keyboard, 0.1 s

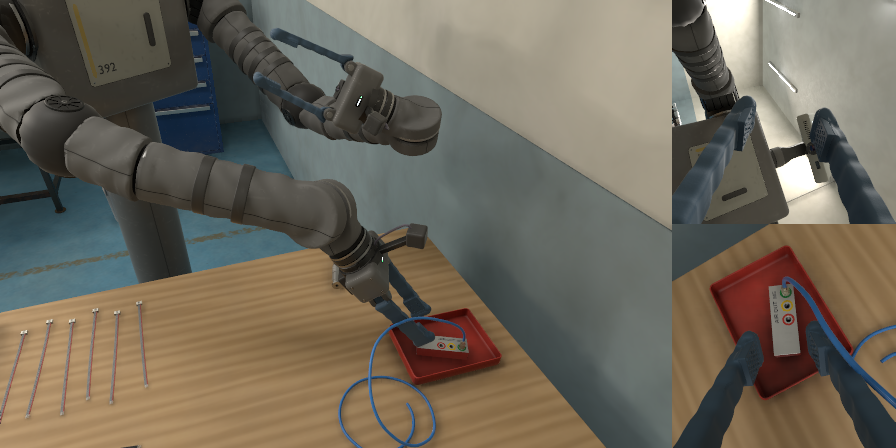R 138 530 475, 62 78 -5, -7 -1 -100, 40. L -90 191 672, -89 -44 -8, 41 -88 25, 50. Camera 1397, 1 59 81, 100 -1 0

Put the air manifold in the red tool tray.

R> r23
